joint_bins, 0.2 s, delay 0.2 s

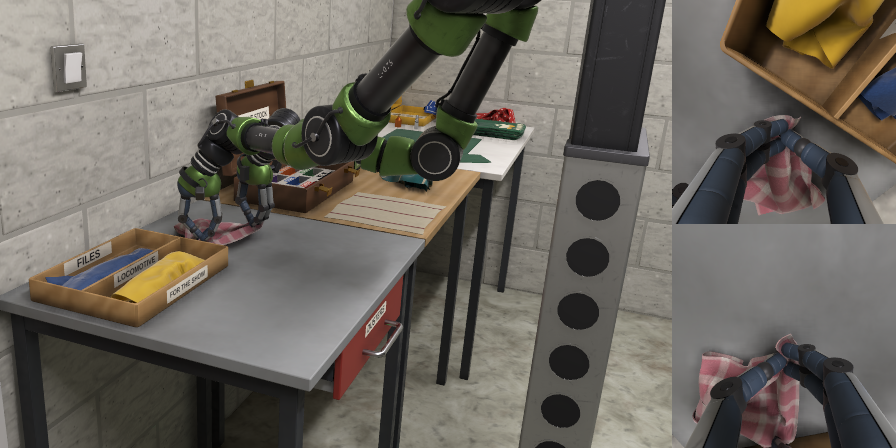R joints -7 14 86 -13 -61 -160, 619 -175 843, 1 1 -100, -98 18 0, 0, tips 0 -6 146, 12 6 147, -12 6 147. L joints -28 38 49 -33 -66 -117, 668 -29 843, -3 -2 -100, 89 46 -4, 0, tips 0 5 145, 12 -4 146, -12 -4 147. Torso joints 663. Base. Camera -108 1220 1381, 33 -89 -33, -93 -37 5

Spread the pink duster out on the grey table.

129 125 138 131 123 125 0 128 128 128 128 128 128 128 128 128 128 126 139 131 111 134 0 128 128 128 128 128 128 128 128 128 128 128 128 128
